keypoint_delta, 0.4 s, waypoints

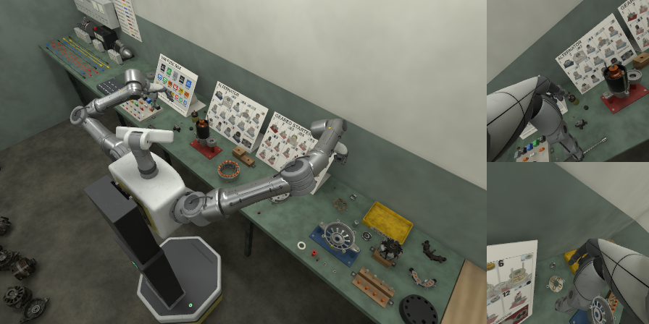R 452 989 867, -1 100 0, 99 1 -15, 52, tips 11 4 134, 16 98 135, 7 47 80, -11 43 71. L -438 949 1247, 0 100 0, -67 0 -75, 104, tips 9 10 133, 25 -112 135, 6 -113 135, -11 -113 131. Base. Camera 1254, 1 76 66, 100 -2 0

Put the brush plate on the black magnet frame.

R500500500505501500496500501t500500500i501500500m500500500r500500500 L500500500501500501501501501 B503425499
